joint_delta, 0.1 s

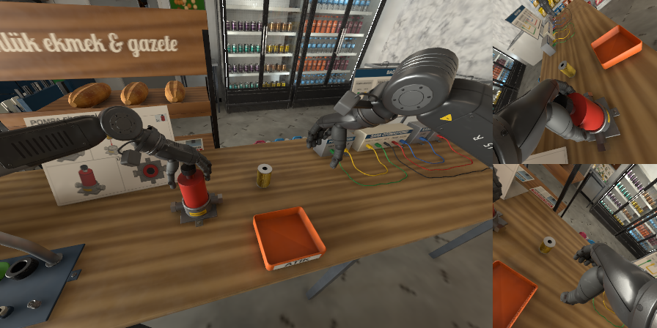R joints 112 62 -73 112 -98 84 -142, 508 -254 245, 0 0 -100, 98 21 0, 77, tips 15 1 124, 21 93 125, 4 93 125, -12 94 122, -27 95 107. L joints 116 43 -102 94 119 -55 -29, 536 111 144, 0 0 -100, -29 96 0, 84, tips 15 3 125, 21 -96 125, 4 -96 126, -13 -96 122, -27 -93 108. Torso joints 170. Base. Camera 177 -10 499, 76 -9 -64, -11 -99 2

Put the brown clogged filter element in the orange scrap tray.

R501500500500501501500499i500500500r500500500l500500501 L435436578360600318185501t500500500i500499500m500500500r500500500l499497498 B500500500
